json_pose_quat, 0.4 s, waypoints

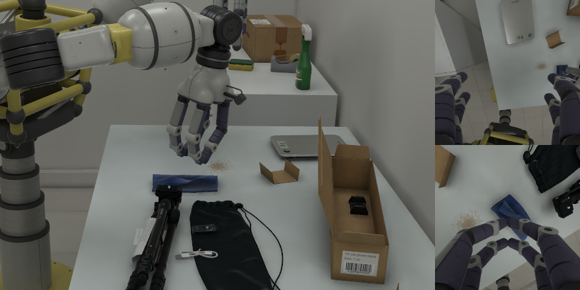R 698 -161 80, -15 -9 -98, -19 -97 12, 0, tips 29 -11 232, 29 11 231, -29 11 232, -29 -10 232. L 648 188 324, 0 0 -100, 30 -95 0, 202, tips 29 117 235, 29 -117 235, -29 -117 235, -29 117 235. Camera 1399 -1693 724, -36 87 -35, 92 39 3
{"right": {"position": [0.698, -0.161, 0.080], "rotation": [0.053, 0.991, -0.099, -0.070], "gripper": 0.000, "thumb": [0.029, -0.011, 0.232], "index": [0.029, 0.011, 0.231], "middle": [-0.029, 0.011, 0.232], "ring": [-0.029, -0.010, 0.232]}, "left": {"position": [0.648, 0.188, 0.324], "rotation": [0.001, 0.988, 0.154, 0.000], "gripper": 0.202, "thumb": [0.029, 0.117, 0.235], "index": [0.029, -0.117, 0.235], "middle": [-0.029, -0.117, 0.235], "ring": [-0.029, 0.117, 0.235]}}

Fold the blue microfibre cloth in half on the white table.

{"right": {"position": [0.687, -0.186, 0.077], "rotation": [0.072, 0.982, 0.145, -0.102], "gripper": 0.005, "thumb": [0.029, -0.015, 0.234], "index": [0.029, 0.016, 0.234], "middle": [-0.029, 0.016, 0.235], "ring": [-0.029, -0.016, 0.235]}, "left": {"position": [0.649, 0.188, 0.323]}}
